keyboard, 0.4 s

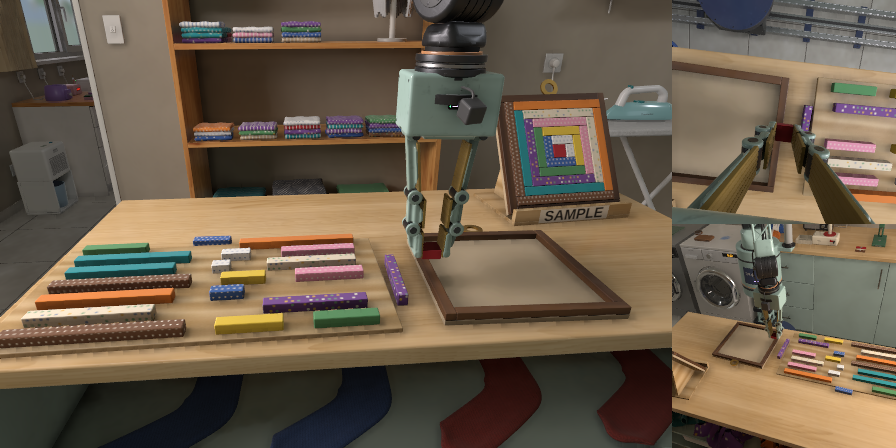R 142 286 598, -2 100 0, -100 -2 -5, 28. Base. Camera 371, 0 40 92, 100 0 0

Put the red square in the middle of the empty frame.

> d97 f13 w29 x8
